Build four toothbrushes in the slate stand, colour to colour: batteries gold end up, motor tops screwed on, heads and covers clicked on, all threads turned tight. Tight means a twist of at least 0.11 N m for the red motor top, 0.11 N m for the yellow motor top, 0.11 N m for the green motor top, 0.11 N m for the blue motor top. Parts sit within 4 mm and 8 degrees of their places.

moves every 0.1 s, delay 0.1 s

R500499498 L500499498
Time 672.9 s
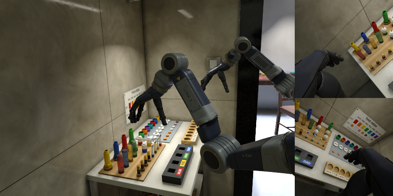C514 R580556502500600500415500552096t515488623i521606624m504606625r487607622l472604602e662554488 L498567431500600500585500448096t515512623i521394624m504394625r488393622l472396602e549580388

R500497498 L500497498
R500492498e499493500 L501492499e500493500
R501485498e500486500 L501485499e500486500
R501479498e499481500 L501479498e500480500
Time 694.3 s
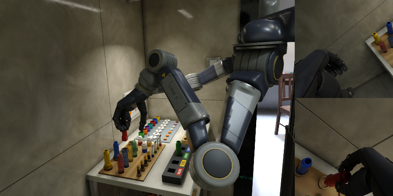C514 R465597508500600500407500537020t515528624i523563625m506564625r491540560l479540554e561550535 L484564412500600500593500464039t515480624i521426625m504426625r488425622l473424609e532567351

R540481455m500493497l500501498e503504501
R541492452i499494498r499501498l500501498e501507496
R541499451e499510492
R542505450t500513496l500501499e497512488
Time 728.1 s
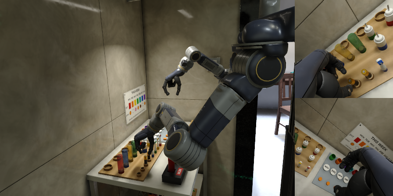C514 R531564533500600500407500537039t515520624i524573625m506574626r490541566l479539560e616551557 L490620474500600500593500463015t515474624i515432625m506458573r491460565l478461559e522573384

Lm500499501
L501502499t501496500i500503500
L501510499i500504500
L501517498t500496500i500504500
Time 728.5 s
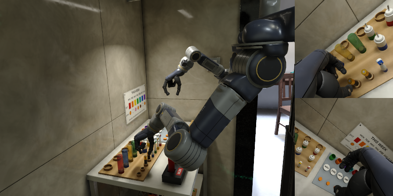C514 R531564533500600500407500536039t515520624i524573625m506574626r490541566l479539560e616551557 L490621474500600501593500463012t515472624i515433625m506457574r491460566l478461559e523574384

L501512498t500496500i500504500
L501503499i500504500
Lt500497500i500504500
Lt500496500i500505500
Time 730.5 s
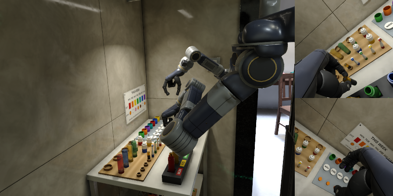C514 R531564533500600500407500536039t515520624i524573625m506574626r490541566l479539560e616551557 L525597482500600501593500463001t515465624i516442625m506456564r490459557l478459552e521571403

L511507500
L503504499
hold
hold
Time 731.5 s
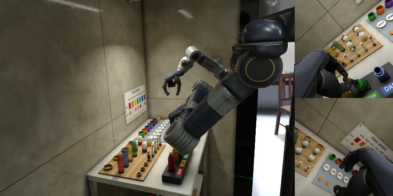C514 R531564533500600500407500536039t515520624i524573625m506574626r490541566l479539560e616551557 L531599483500600500593500463002t515465624i516442625m506455563r490458556l478459551e524573406

L501500498
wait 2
L501501499
L501505499501500501500
L501512499
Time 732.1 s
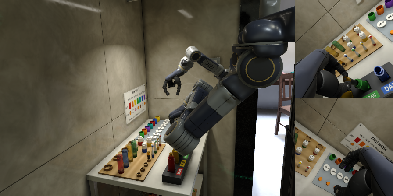C514 R531564533500600500407500536039t515520624i524573625m506574626r490541566l479539560e616551557 L531600483500600501593500463002t515465624i516442625m506455563r490458556l478459551e524574405

L500519499
L500522499e503504492
L500520499
L501512498
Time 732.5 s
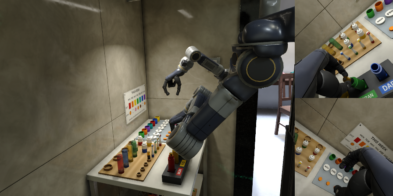C514 R531564533500600500407500536039t515520624i524573625m506574626r490541566l479539560e616551557 L531607483499600501593501463002t515465624i516442625m506455563r490458556l478459551e525575402

hold
L501500499
L500500499
hold
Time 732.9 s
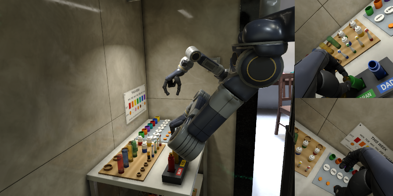C514 R531564533500600500407500536039t515520624i524573625m506574626r490541566l479539560e616551557 L531610483499600501593501463002t515465624i516442625m506455563r490458556l478459551e526576401

hold
Lt502494498i501506498
Lt499500500i500501500
Lt500501500i500498500
L500497499t500502500i500497500
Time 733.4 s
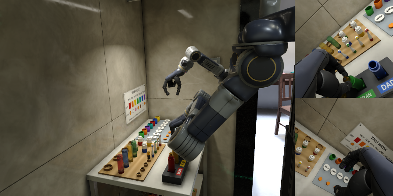C514 R531564533500600500407500536039t515520624i524573625m506574626r490541566l479539560e616551557 L531610483499600501593501463004t515466624i516441626m506455563r490458556l478459551e526576401

L500489499t500503500i499496500
L496481499t500507500i499493500m500500502r500501502l500501501
L479485500500500500500m500503504r500503503l500501504
L461495501i500496500m500500505r500501506l500501503e487491490
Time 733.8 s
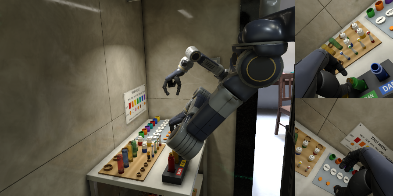C514 R531564533500600500407500536039t515520624i524573625m506574626r490541566l479539560e616551557 L529605483499600501593501463011t515471624i515435626m506455564r490459557l478459552e524574402

L451509501t500502500i500498500m500502505r500500504l501501505e488492485
L449519501500500499500m500500507r500501503l501501504e493495484
L451525501r500500502l501501504e496497487
L456527501500500500500m500499504r500500502e497498492
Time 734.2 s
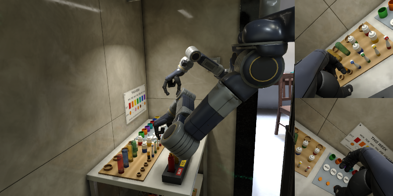C514 R531564533500600500407500537039t515520624i524573625m506574626r490541566l479539560e616551557 L510609483500600500593500463015t515474624i515432626m506457570r490460562l478461557e521572396

L467523500r500500502
L479517500r500500502l500500501
L490509499m500500501
L497503499
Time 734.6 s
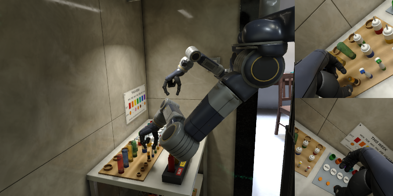C514 R531564533500600500407500537039t515520624i524573625m506574626r490541566l479539560e616551557 L494619483501600500593499463015t515474624i515431626m506457574r490460565l479461559e520572394

hold
hold
hold
hold
L501509499t500496500i500506500
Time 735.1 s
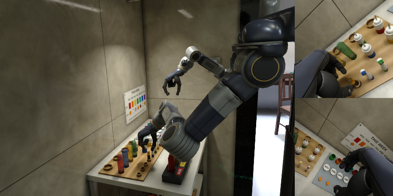C514 R531564533500600500407500536039t515520624i524573625m506574626r490541566l479539560e616551557 L494620483500600500593500463015t515474624i515431626m506457574r490460566l479461560e520572394

L502517499
L502512498t500496500i500506500
L500503498t500496500i500506500
Li501506500
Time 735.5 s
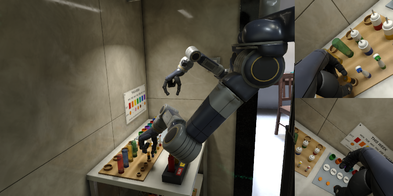C514 R531564533500600500407500536039t515520624i524573625m506574626r490541566l479539560e616551557 L494625483500600500593500463008t515470624i515438626m506457574r490460566l479461560e522573394

Lt500497500i501506500
L501499499t500496500i501505500
Lt500497499i500505498
Lt500492497i501509496m500500498r500499498l500500498
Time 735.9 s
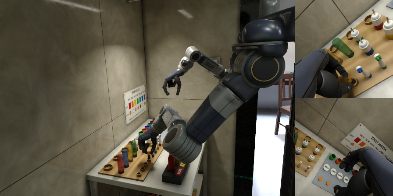C514 R531564533500600500407500536039t515520624i524573625m506574626r490541566l479539560e616551557 L494625483500600500593500463004t515468625i516442627m506457574r490460566l479461560e522573394

L501498499t501488496i502513495m500500497r500500497l501500497
L501490499t501487496m500500497r500500497
L503479500m500500497r500500497l501499497e493493503
L514470503m500500497r500500497e492491508
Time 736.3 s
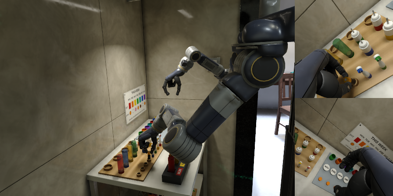C514 R531564533500600500407500536039t515520624i524573625m506574626r490541566l479539560e616551557 L494623483500600500593500463003t515468624i516443625m506456572r490460563l479461557e522573394

L528465507m500500497r500500497l500500498e494492515
L539465511m500500497r500500497l500500498
L545468513
L548472514m500500497r500499498l500499498
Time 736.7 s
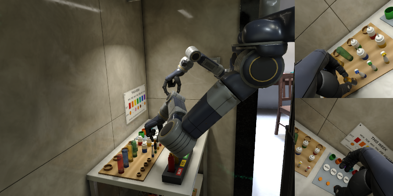C514 R531564533500600500407500537039t515520624i524573625m506574626r490541566l479539560e616551557 L505609487500600501593500463003t515467624i516443626m507456568r490460559l479460554e519570399

L549475515e505491537
L549481515m500500497r499499498l500499498e508491537
L547487513e512494535
L537497510
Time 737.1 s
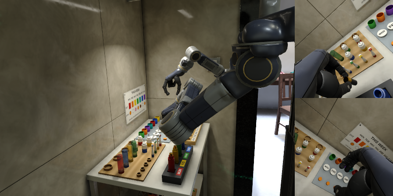C514 R531564533500600500407500536039t515520624i524573625m506574626r490541566l479539560e616551557 L526598495500600500593500463003t515467624i516443626m507456565r490459557l479459552e521567415

L524505506m500499498r500498499l500499499
L511506502
L503504499
hold
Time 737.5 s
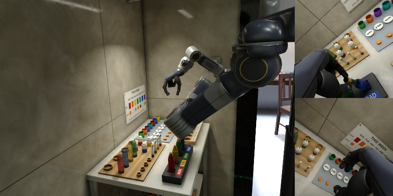C514 R531564533500600500407500537039t515520624i524573625m506574626r490541566l479539560e616551557 L537599499500600500593500463003t515467624i516443626m507455563r490457556l478458551e525567422

hold
hold
L499501500500500498500
L498504500500500497500
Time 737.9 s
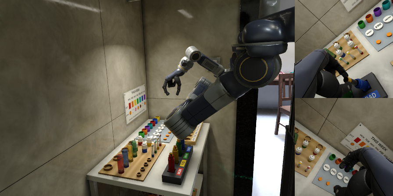C514 R531564533500600500407500536039t515520624i524573625m506574626r490541566l479539560e616551557 L537599499501600500593500463003t515467624i516443626m507455562r490457556l478458551e525567422

L498512498
L500520498500500499500
L501522499
L501520499
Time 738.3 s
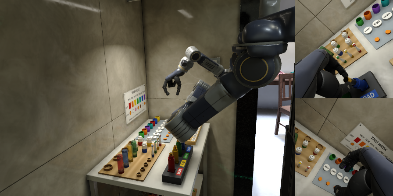C514 R531564533500600500407500536039t515520624i524573625m506574626r490541566l479539560e616551557 L537605499503600500593497463003t515467624i516443626m507455562r490457556l478458551e526569420

L501512499
hold
hold
R493505497500491500500 L500500498t501491498i501509497
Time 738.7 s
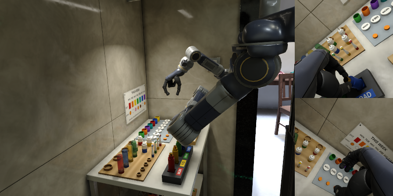C514 R531564533500600500407500536039t515520624i524573625m506574626r490541566l479539560e616551557 L537610499503600500593497463003t515467624i516443626m507455562r490457556l478458551e528571419

R484513496500480500500 L500500498500501500500t500497499i500503499e497497500
R476526494500470500500 L500499499500500500500t500501500i500499500
R470539493500463500500 L500497499t500502500i500498500
R467546493500459500500 L500488497t500503500i500497500
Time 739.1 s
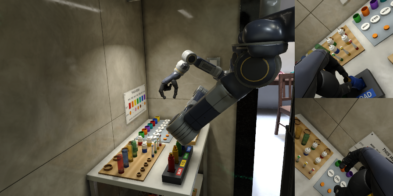C514 R525570532500600500400500509039t515520624i524573625m506574626r490541566l479539560e615554555 L537610499503600500593497463005t515469624i516442626m507455562r490457556l478458551e527571419

R466549493500458501500 L498478492t500504500i499496500
R466550492500458501500 L493472477t500505500i499492500m500501505r500502504l500502504
R467549492500459501500e456500496 L488469463t500502500m500501504r500501504l500501503e486499476
R469546492500461501500e451497493 L486471455500500501500m500501508r500502507l501502506e485500469
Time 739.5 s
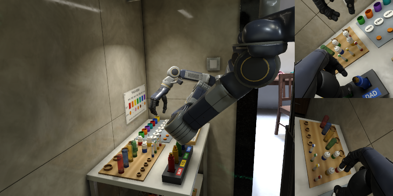C514 R510592529501600500414501449039t515520624i524573625m506574626r490541566l479539560e604559552 L535602495503600500593497463011t515473624i515437626m507456563r490458557l478459551e525570416

R472543493501464502500e447496488 L485474452m500500505l501500503e488501466
R477536495501470501500 L484475449m499499504r500500504l500500503e490502462
R483526497500478501500 L483476447m499500502r500500502l500500502e492501458
R491514498500487501500 L483477445m500500502r500500502e495500455
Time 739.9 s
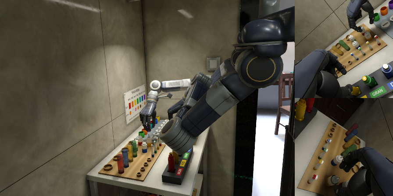C514 R496612525501600500457500410039t515520624i524573625m506574626r490541566l479539560e578556545 L528589471502600501593498463014t515473624i515433626m506456571r490459564l478460557e519571396

L483477445499500501500m500500502e498499452
L484478445m500500502r500500501l500500501e501496450
L483479445m500500502r500500501e498485443
L482479445499500501500e494470432
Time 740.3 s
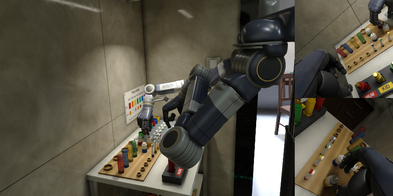C514 R495615525500600500464500407039t515520624i524573625m506574626r490541566l479539560e576556544 L521579447502600501593499463014t515473624i515433626m506457573r490460565l478460559e520568373

L481480444l501501501e502457422
L481481444e520451415
R501499499 L483481444e543463420
L484482445e560485438
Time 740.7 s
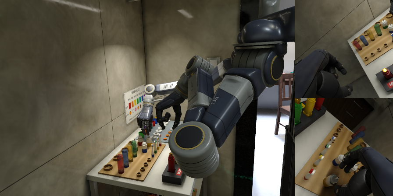C514 R494615525500600500463500407039t515520624i524573625m506574626r490541566l479539560e576556544 L513570422501600500593499463014t515473624i515433626m506456574r490460566l479461560e531550338

L484484448e565500457
L486488457500500501500e553510478
L490493469e537513491
L495498483
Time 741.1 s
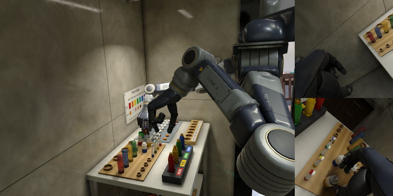C514 R495615525500600500463500407039t515520624i524573625m506574626r490541566l479539560e576556544 L508564403500600500593500463014t515473624i515433626m506456574r490460566l479461560e551551327

L498499494
L501500499
hold
hold
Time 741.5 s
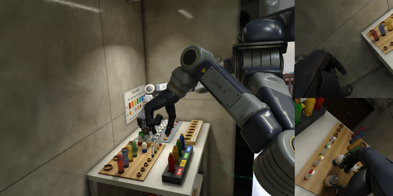C514 R494615525500600500463500407039t515520624i524573625m506574626r490541566l479539560e576556544 L506564398500600500593500463014t515473624i515433626m506456574r490460566l479461560e557553326

hold
hold
L501500501
hold
hold
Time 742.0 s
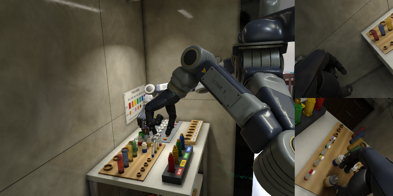C514 R494615525500600500463500407039t515520624i524573625m506574626r490541566l479539560e576556544 L506564398500600500593500463014t515473624i515433626m506456574r490460566l479461560e557553326

R502511500t500503500i500498500m500496499
R502523499t500505500i500495500m500494499
R501527499t500505500m500494500
R501524500t500505500i500495500m500495500
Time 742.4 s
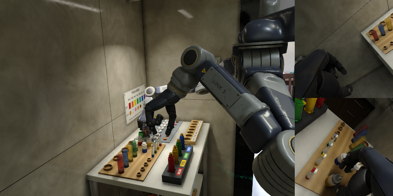C514 R495622525500600500463500407031t515523624i524570625m506569625r490541566l479539560e575559541 L507564398500600500593500463014t515473624i515433626m506456574r490460566l479461560e556553326

R502515499t500504500i500495500m500495500
Rt500504500i500495500m500495500
R501499500t500499500i500495500m500495500 L502499500
Rt500501500i499500500m500499500
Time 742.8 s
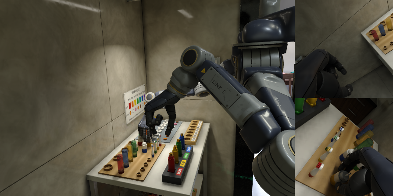C514 R495627525500600500463500407023t515527625i524565625m506565626r490541566l479539560e575560540 L506564398500600500593500463014t515473624i515433626m506456574r490460566l479461560e556553326

Rt501512497i499496499m500496498r500500499l500500499
R501498500t502524493i499492497m500492496r500500497l500500497
R501489500t503530489i498487496m500487494l501500497
R501477498500497500500t502527490r500500497
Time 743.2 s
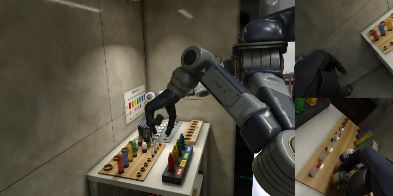C514 R495626525500600500463500407020t515529624i524564625m506564625r490541564l478539558e575559540 L507564399500600500593500463014t515473624i515433626m506456574r490460566l479461560e556553326

R505466490500487500500t502527490i498486495m499485494r500500497l501501498e496486508
R510459481500477500500l501500498e491481507
R514462474500467500500r500500497l500500498e483481501
R515468468500460500500l500500498e477482494
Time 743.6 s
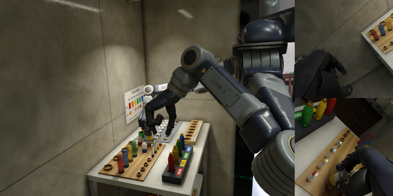C514 R497613521500600500482500402019t515529624i524563625m506563625r490541561l479540555e573555543 L507564399500600500593500463014t515473624i515433626m506456574r490460566l479461560e556553326

R516475466500458500500r500500497l500500498e474484490
R516479466500458499500e474484487
R516482467500458499500r499501498l500501498e474486484
R516484467500458499500e475488482
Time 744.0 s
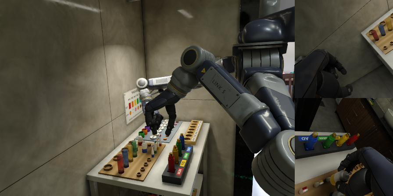C514 R504602507500600501543501410019t515529624i525563625m506563625r491540558l479540553e564547539 L506564399500600500593500463014t515473624i515433626m506456574r490460566l479461560e556553326

R516485466500458500500e475482483
R517487467499458500500r500501499l500501499e475471485
R517490467499459499500e474463483
R516492467500459499500e475461478
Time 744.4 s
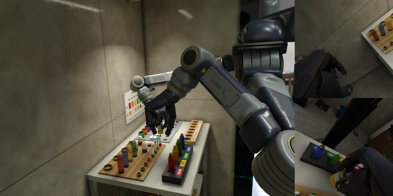C514 R511595492499600500589501455019t515529624i525563625m506563625r490541557l478541551e554539533 L506564398500600500593500463014t515473624i515433626m506456574r490460566l479461560e556553326

R516494468500459500500r500502499e476466473
R516496468500459500500e479472469
R517500468500458500500e482483468
R516505469500460500500e486493469
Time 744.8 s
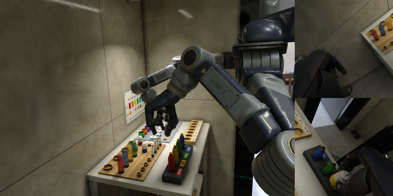C514 R518593478500600500599500517019t515529624i525563625m506563625r490543556l478542551e544523521 L506564398500600500593500463014t515473624i515433626m506456574r490460566l479461560e556553326

R513511476499470499500e490503475
R508515485499480500500e494506483
R505511494500490500500e497505490
R502503499
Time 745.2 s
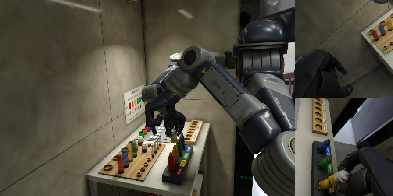C514 R524598467500600500578500562019t515529624i525563625m506563625r490543556l478542551e539523509 L507564398500600500593500463014t515473624i515433626m506456574r490460566l479461560e556553326

hold
hold
R502501500
R501504501500500499500
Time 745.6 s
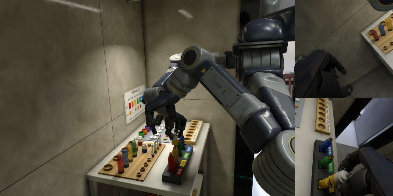C514 R524598466500600500578500563019t515529624i525563625m506563625r490543556l478542551e539523509 L507564398500600500593500463014t515473624i515433626m506456574r490460566l479461560e556553326

R501508501
R501512501
R502513500
R502512500500502500500
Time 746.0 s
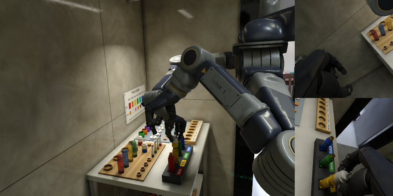C514 R524602467501600500578499563019t515529624i525563625m506563625r490543556l478542551e539526508 L506564398500600500593500463014t515473624i515433626m506456574r490460566l479461560e556553326

R501507501500512500500e501505502
R501502501500524501500e504505510
R501500501500538501500
R501500502499549500500e512511527
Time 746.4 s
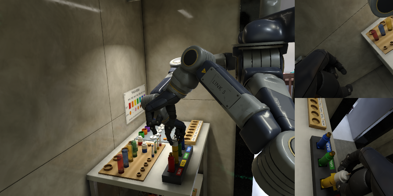C514 R524605466501600500588499547019t514529624i525563625m506563625r490543556l478542551e540529509 L507564398500600500593500463014t515473624i515433626m506456574r490460566l479461560e556553326

R501500502499553500500t504527490m500485493
R502500502500554500500e522509539
R502500501500554500500
R502500501500554500500e533510542
